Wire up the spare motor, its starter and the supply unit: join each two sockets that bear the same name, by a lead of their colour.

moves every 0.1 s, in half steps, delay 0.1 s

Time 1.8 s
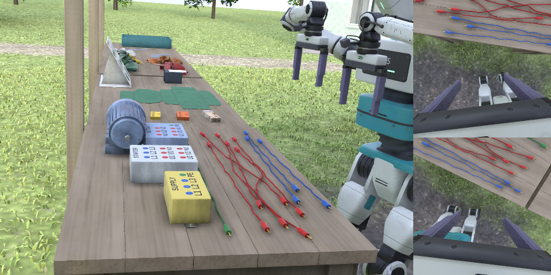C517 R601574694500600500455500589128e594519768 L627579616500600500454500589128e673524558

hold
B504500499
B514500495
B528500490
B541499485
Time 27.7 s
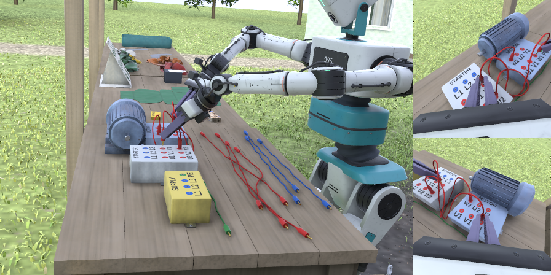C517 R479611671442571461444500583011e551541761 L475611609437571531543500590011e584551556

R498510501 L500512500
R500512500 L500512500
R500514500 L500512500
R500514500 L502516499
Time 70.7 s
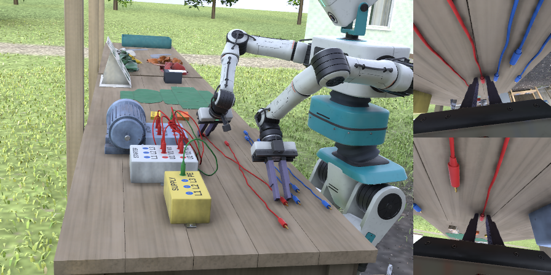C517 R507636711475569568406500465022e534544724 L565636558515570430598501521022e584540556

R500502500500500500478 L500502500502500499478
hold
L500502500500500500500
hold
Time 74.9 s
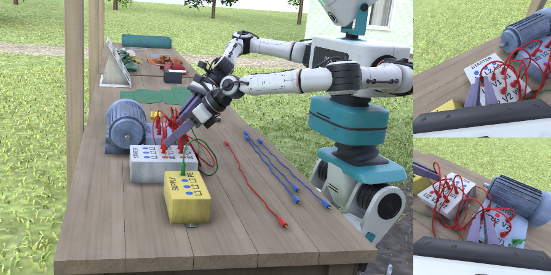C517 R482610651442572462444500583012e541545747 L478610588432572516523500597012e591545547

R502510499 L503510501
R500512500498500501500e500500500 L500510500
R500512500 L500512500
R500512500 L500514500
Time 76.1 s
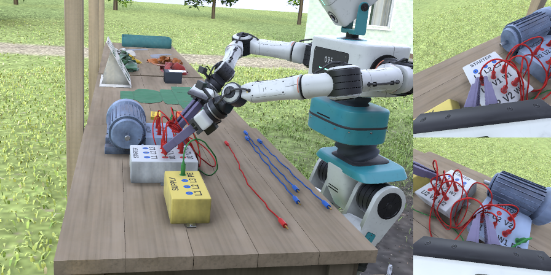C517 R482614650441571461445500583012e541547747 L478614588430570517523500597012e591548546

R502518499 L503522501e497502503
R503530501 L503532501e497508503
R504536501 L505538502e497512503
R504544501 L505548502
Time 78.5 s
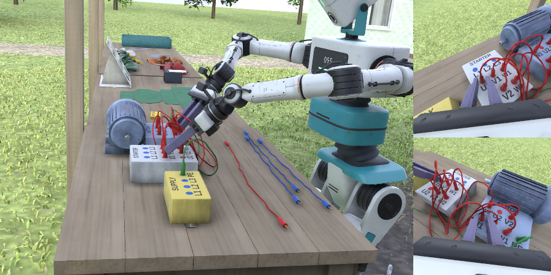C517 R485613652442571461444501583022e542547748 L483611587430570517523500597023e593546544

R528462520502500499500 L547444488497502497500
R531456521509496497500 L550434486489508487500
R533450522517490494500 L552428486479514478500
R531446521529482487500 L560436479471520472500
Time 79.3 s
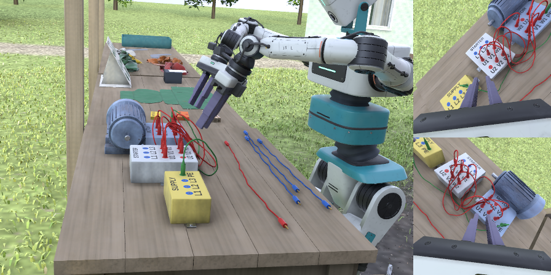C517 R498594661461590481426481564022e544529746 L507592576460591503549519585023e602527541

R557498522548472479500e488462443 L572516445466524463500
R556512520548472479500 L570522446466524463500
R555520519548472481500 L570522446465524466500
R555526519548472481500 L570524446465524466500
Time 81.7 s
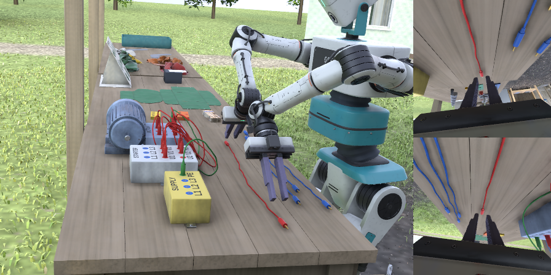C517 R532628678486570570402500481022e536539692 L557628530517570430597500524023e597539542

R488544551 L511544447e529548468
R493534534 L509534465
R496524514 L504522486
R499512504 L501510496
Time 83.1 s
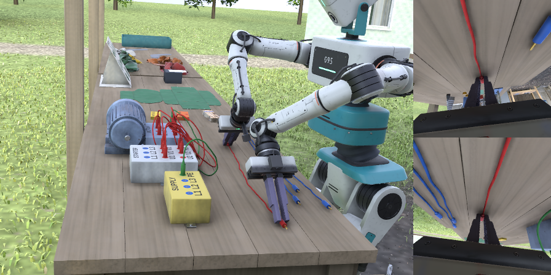C517 R530636685486570570402500481011e535542696 L559636522517570430597500524011e600546538

R499466490498502501500 L498460513
R501448485494504502500 L496438518504496505500
R502438482489506504500 L493426522508492510500
R495426479477510506500e507436542 L482418532517486519500
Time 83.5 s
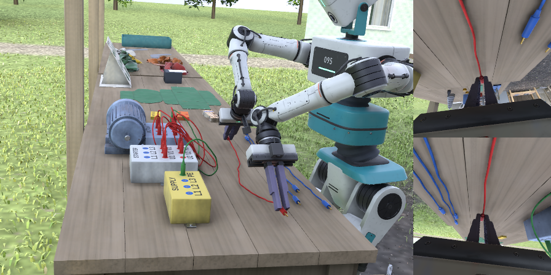C517 R530626682486573567402497483011e535535699 L558624526516573433596503527011e603540536

R486420473465518510500 L473412544526480527500
R470416470455522512500 L457414558533476533500
R454418467452524513500 L442422565536474536500e516466498
R438428469450526514500 L428436572536472536500
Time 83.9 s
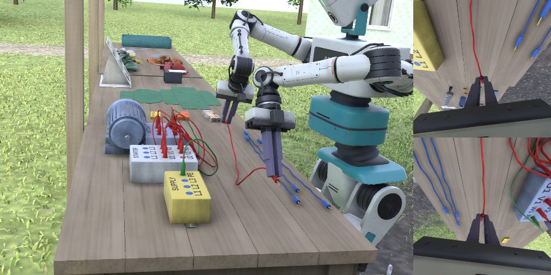C517 R524608676488589544401486501011e538522717 L549606538507589454588516545011e609532534

R425438469450526516500 L419448576537472538500
R415450471448526516500 L415460577537472538500
R410458473448526516500e515506571 L413466578537472540500e491500505
R406464474448524516500e514512563 L411468578537472540500e491500505
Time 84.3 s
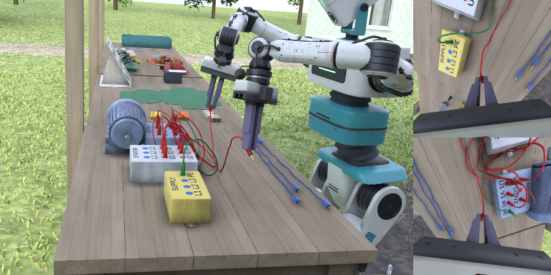C517 R506597670482598510406480527011e542521734 L531596555488597480570523568011e607531535

R405464472448524516500e514518557 L411468578537474540500e491506503
R405466472448526516500e512526551 L411470578537474540500e492512503
R405468472448526516500e510530545 L411470578537472540500e491514503
R405480472447524517500e505536538 L412474580537472540500e487518505
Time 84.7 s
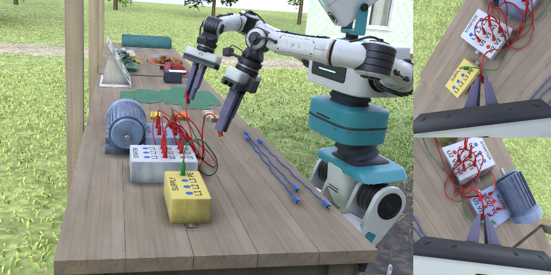C517 R486589664470593477416485551011e544526744 L512589572462592502547518586011e605532537

R406496474448524516500e503540533 L412486580537474540500e485524505
R418526478452524515500 L419516571534476537500
R436554480460520512500 L432546560530478532500
R464570487472512510500 L455568541521484524500
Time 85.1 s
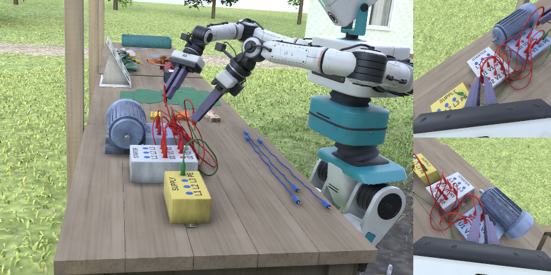C517 R468594659455576454427498568011e544536750 L495591588438577514527504596011e601539538

R485570493485506505500 L478576523512492515500
R499562496 L494570508
R501550497e496510495 L500558500501500502500
R502538499 L501544497
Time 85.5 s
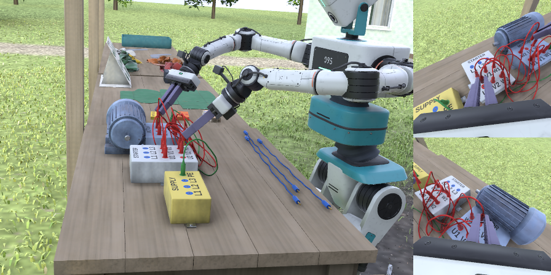C517 R466606658451572450429501570011e543542750 L492606591432572516523500597011e600548538

R501526502 L502530499
R501516504 L500514500
hold
hold
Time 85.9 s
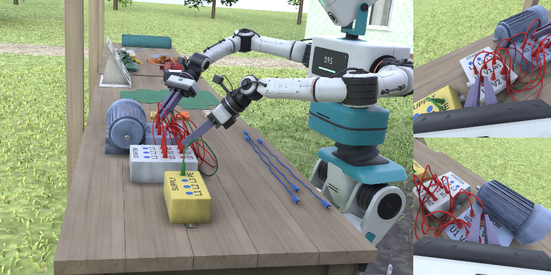C517 R466610658451572450429501570011e543543750 L492610590432572516523500597011e599550538

L500500500
hold
R500502500
R502506499499500503500 L500504500501500502500
R504510499 L499510503e500502500
R503512501 L500512500501500502500
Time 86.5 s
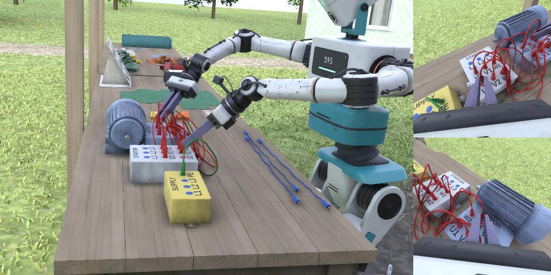C517 R466611658451571450429500570011e543544750 L492611591432571516523500597011e599551538

R501512502 L500510500
R500514500 L500512500
R500514500 L500514500
R500516500 L500514500
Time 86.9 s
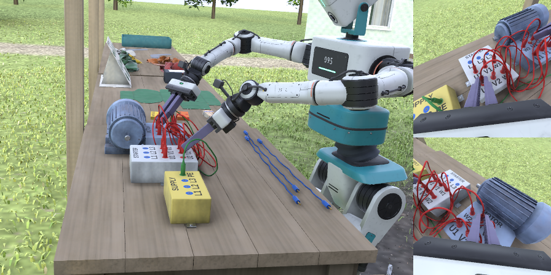C517 R466613658450571450429500570011e543545750 L492614591431571516523500597011e599552538

R501516502 L500514500
L500512500
hold
hold
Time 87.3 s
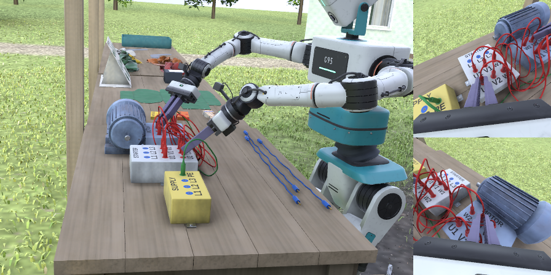C517 R466615658450571450429500570011e543546750 L492615591431571516523500597011e599553538

hold
R503518501 L503516501
R503530501 L503528501
R505538502 L504534501
R507544502 L507542502
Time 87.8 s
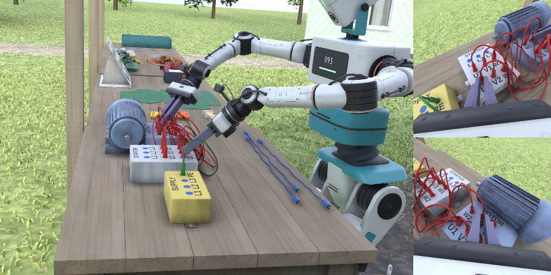C517 R466616658449570449429499570011e543547750 L492616591430569516523501597011e600555538

R507548502 L507546502
R508552504 L509550501
R508554504 L509552501
R508552504 L509550501e495500504
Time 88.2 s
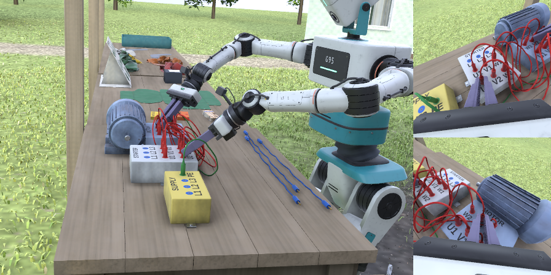C517 R466617658447567448429499570011e543548750 L492617591427567517523501597011e600557538

R508540504e494500489 L507538502
R505526502e497490492 L504524501
R503510501e494490489 L503508501
R501498502e499490496 L502496499
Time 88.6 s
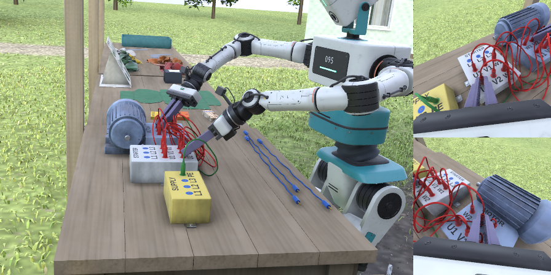C517 R466617658449569449429500570011e543547750 L492617591429569517523500597011e600554538

R501496502e499488496 L502494499
hold
hold
hold
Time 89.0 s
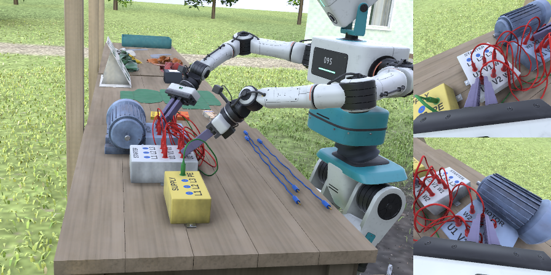C517 R466617658451571450429500570011e543546750 L492617591431571516523500597011e599553539

R501498504500502500511 L502496499500500500511
hold
R501500504 L502498499
R501502504502500499500 L502500499
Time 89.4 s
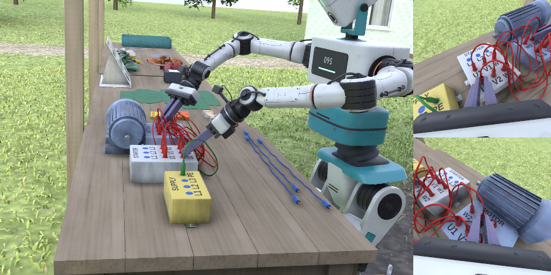C517 R466617658450570450429500571011e543546750 L492617591431571517523500597011e599553539

R501500504 L502498499
R501496502 L503496501
R510482511 L512484498
R520466520 L524470496
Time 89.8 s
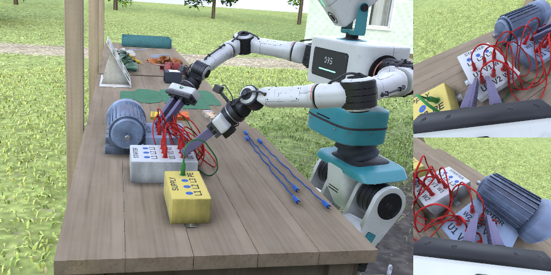C517 R467615659450571450429500570022e543545751 L493615590431571516523500597022e600552538

R530452530 L535458492
R534442535502498499500 L542452492497502499500
R534432537513494495500 L545442490490506491500
R539426537526488491500 L547434490483512483500
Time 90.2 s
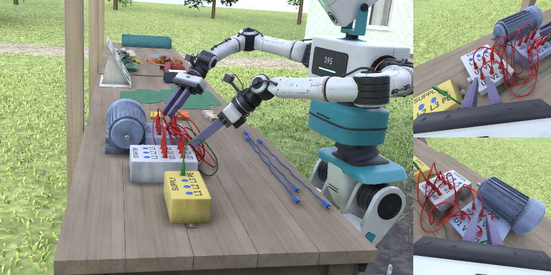C517 R474604666452574452428498569022e549541759 L501605588433573515525502597022e606546533

R551434537536482489500 L551436488474520475500
R566450536544480486500e502448487 L559446487465526468500
R577474532547478483500e496450478 L568464489462528465500
R585496529547478483500e493460473 L578484485464528464500
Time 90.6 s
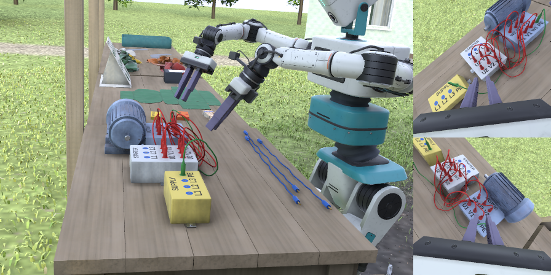C517 R487592674465589471418486556022e550531758 L514593586452587506543517589022e606534535

R588512528547478483500e489468468 L581504484464528464500
R590518525548478485500e487468462 L582514486461528463500
R588522526548478485500e484470455 L582520486461528463500
R588524526548480485500e482472449 L579522485464528464500
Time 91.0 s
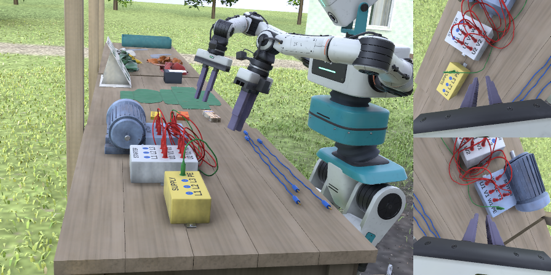C517 R506596680478598499409480536022e548525751 L532595582476596488566525571022e603527539

R587522524547480483500e480474443 L579524485464528464500
R589524524547480483500e477480436 L580524486462528465500
R588524526545480484500e479482429 L580524486462526465500
R588524526545480484500 L578526485463526467500
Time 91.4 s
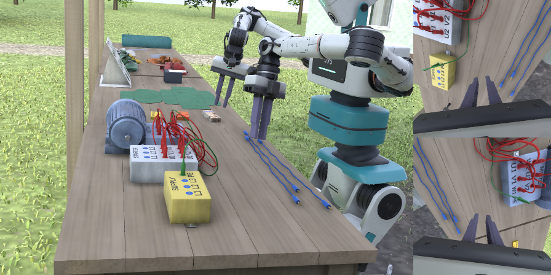C517 R526600685487594531403482514022e543520737 L549600579496593464585522548022e598524545

R586524527546478486500 L578528485465526466500e467494537
R585528525546478486500 L576532486464528464500e464488547
R581536524545480484500 L569540486465526466500e459490557
R574546524541482485500 L563546486468524469500e456506556
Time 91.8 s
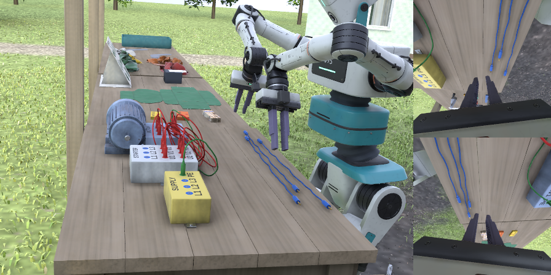C517 R544607691489580559401492493022e539521718 L566607575508579439596510525022e590523555

R559552522530488489500 L548552487477516476500
R541556515519492493500 L534556488486510486500
R523556511509496495500 L519552493494506494500
R509550507 L507544495
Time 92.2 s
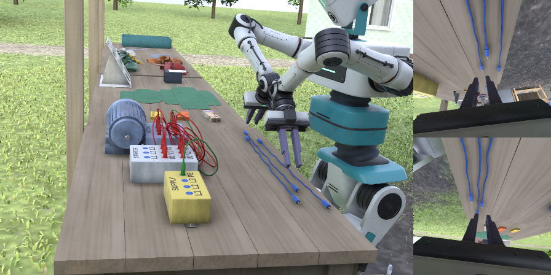C517 R554618695489569571401499485022e536530704 L574619573510569429599500515022e584529562

R501538504500500500500 L501532497
R499526503 L502524499
R500512500 L500512500
hold
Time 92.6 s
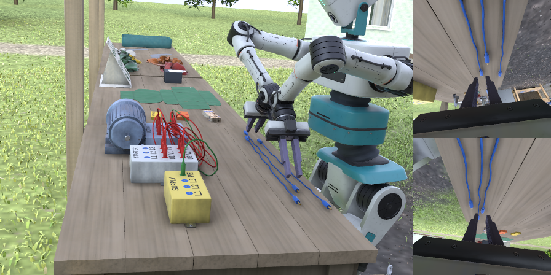C517 R554624695489569572401499485022e535534702 L574624572510569429599500515022e583533562

L500500500
hold
R499504503 L501504496
R491520518499500498500 L499520479
R486538537499498498500 L499538462499498498500
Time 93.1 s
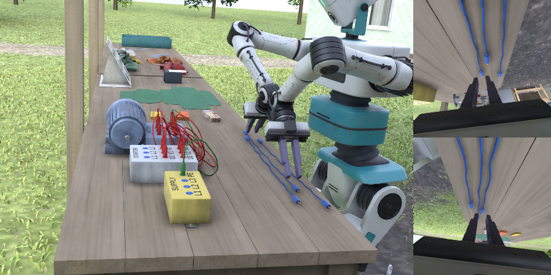C517 R554625696489569571401499485022e535535704 L574625572510570429599500515022e583534561

R486544550 L503546450
R488540551e495512534 L505540447
R489526534e497504522 L504526464
R488514513 L503514484
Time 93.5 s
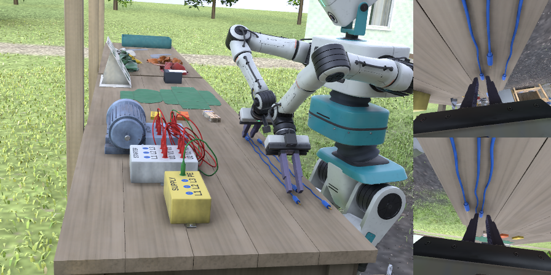C517 R551634706489569571401500484022e534538710 L574634561512569429599499516022e585538555

R491512503 L501512497
R497514499 L500514500
hold
R500502500 L500502500
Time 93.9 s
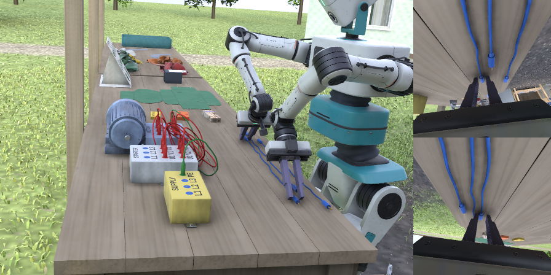C517 R549636707489569571401500484022e533540710 L575636560511569429599500515022e585540555

hold
R500502500497500499478 L500502500500500500478
hold
R500502500500500500500
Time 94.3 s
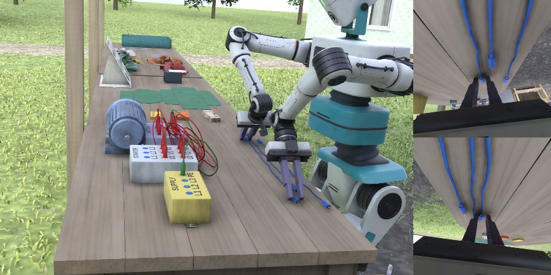C517 R549636707489570571401500484013e533540711 L575636560511569428599500515022e585540556

L500502500502500499500
hold
hold
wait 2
R502482495 L501488504
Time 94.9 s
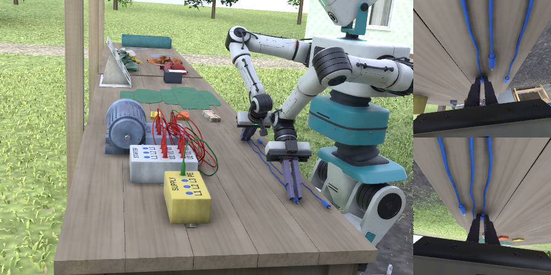C517 R549636707489569571401500484011e533540710 L574636560511569429599500515012e585539555

R502462489 L501472508
R502442482496502501500 L498458511501498502500
R500430477494504502500 L496450514503498503500
R494420466488506502500 L493440515509494507500e523450488
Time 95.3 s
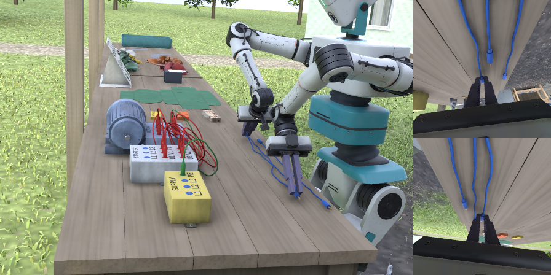C517 R550627704489571569401499485011e535532713 L574630562511570430599501516012e587534554

R486416454482508504500 L488434513514488514500
R471418436473512507500e523438534 L477426506520482520500
R454424419467514509500 L465422498526480525500
R441440404463516509500 L453428487531478527500
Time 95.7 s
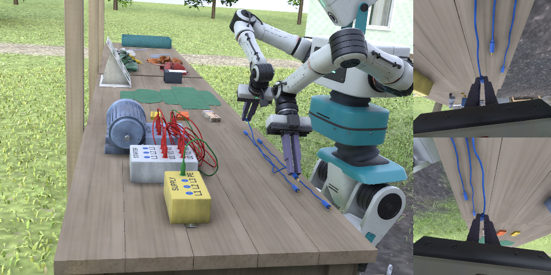C517 R545609692490581557401493493011e539520720 L570614564508580440596510526012e599522546

R430458398461516510500 L441438476532476529500
R421470397461516510500e503494497 L430448465530476530500
R418476395460516512500e500496489 L424458459530476530500
R417476392460516512500e497502486 L422468453532476529500
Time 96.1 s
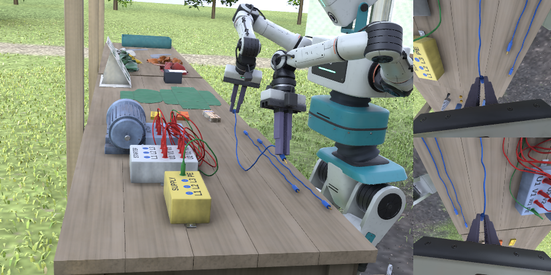C517 R529600670490594534401487509011e540518720 L557601559499592462586521546012e614521535

R417478392460516512500e494510483 L421472452532476531500
R417478392458516513500e493514479 L422474449530476532500
R416478390458516513500e494514477 L422474449530476532500
R416478390458518513500e493516473 L421474450530476532500
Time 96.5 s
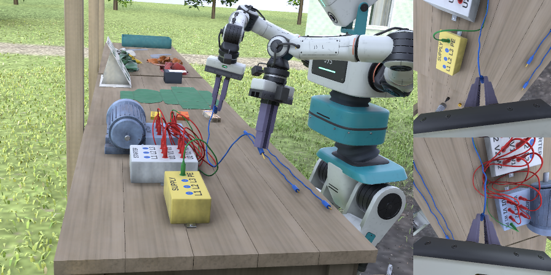C517 R511594647484599506405483526011e539520715 L540595548483597483570524567012e621526530

R416480390458518513500e491522469 L421474450530476532500
R416478390458516513500e494520464 L421474450532474531500
R416478390458516513500 L421474450532474531500
R416478390458518513500 L419478450531474534500
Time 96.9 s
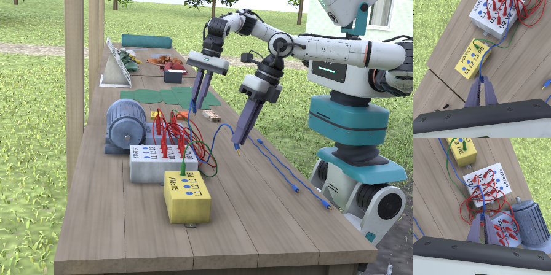C517 R493589623476595479410486542011e537525706 L522589537463593502551519584012e622531528

R416482390458518513500 L419488450530476532500e489528498
R416490390458516513500 L423510451530476532500e484534497
R419504393460516512500 L430530457530478530500
R434534409468514511500 L449552469523482524500
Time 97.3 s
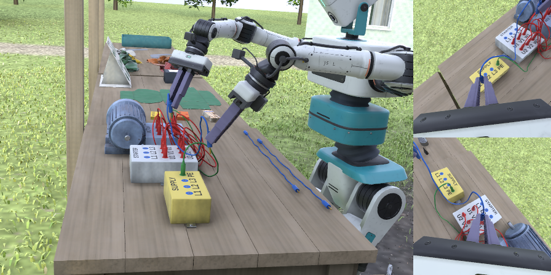C517 R472586597463580453419496558011e537534693 L504590525439578515529505595012e619539527

R449562429475510509500 L468564482514488516500
R468574456483506506500 L485564493507492508500
R484578478491504503500e504546482 L494556500503496503500
R497570491 L499546503
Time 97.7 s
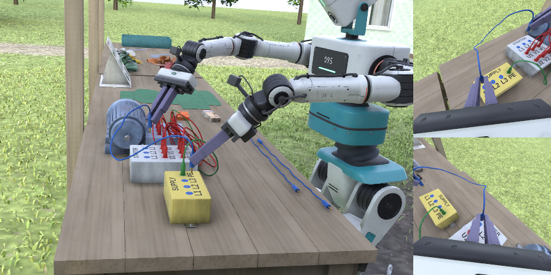C517 R465598588457572446422500563011e538546684 L499602523432572516523500597012e618548527

R501558497 L501538502
R500542500 L501528502
R502530499 L501520502
R502514499
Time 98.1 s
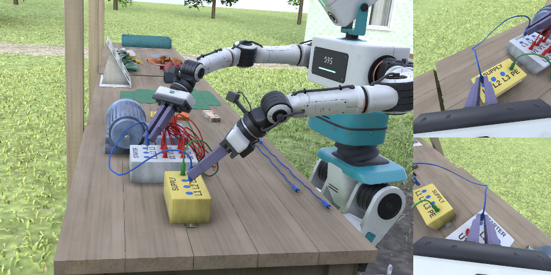C517 R464609587457572446422501563011e538551683 L499609523432572516523500597012e618551527

L500504500
L500500500
hold
hold
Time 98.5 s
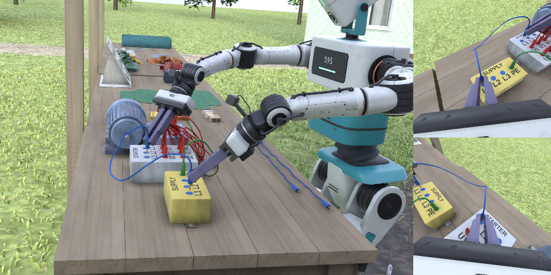C517 R465610587457572446422501563011e538551683 L499610523432572516523500597012e618551527

hold
R502506499499500503500 L500504500501500502500
R502512499 L499508503e502498499
R500514500499500503500 L499510503
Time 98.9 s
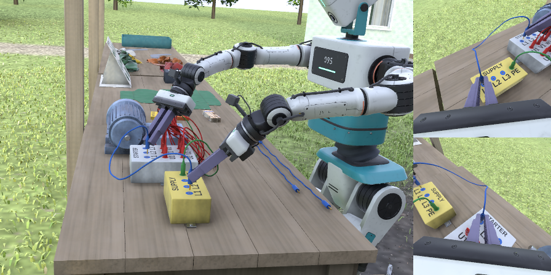C517 R465611587456571445422500563011e538552684 L499611523432571516523500597012e618551527

R498512501 L498510501
R500512500 L500514500
R500512500 L500514500
R500514500 L500514500
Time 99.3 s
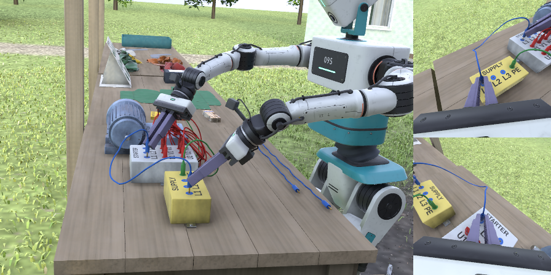C517 R465613587455570445422500563011e538553684 L499613523432571516523500597012e618552527

R500514500 L500514500
R500512500
hold
hold
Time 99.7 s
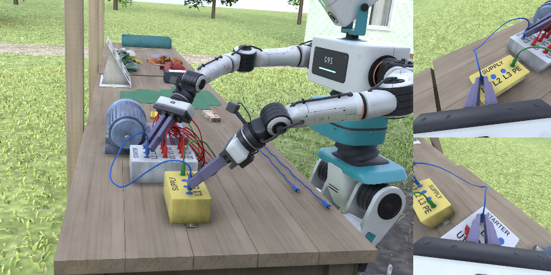C517 R465615587455570445422499563011e538554684 L499614523431571516523500597012e618553527

hold
hold
R502516499 L503518501
R504528501 L503530501
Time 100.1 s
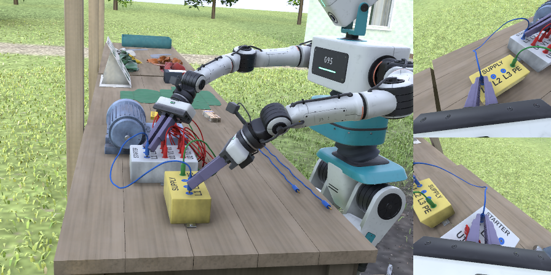C517 R465616587455570445422499563011e538555684 L499615523431571516522500597012e618553527

R504534501 L504536501
R506542500 L505544502
R509548501 L507552502
R510550503 L507550502
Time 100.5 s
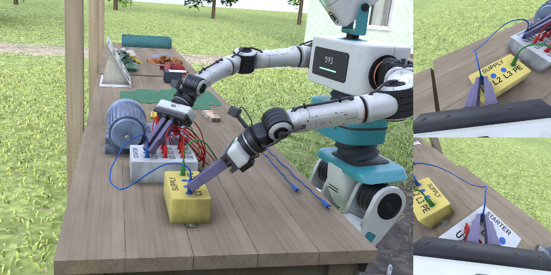C517 R465617587453568444422499563011e538556684 L499617523429569515522501598012e618555527

R510552503 L509552501
R510550503 L509548501500502489500
R507538502 L507538502
R505524502e502498489 L504522501
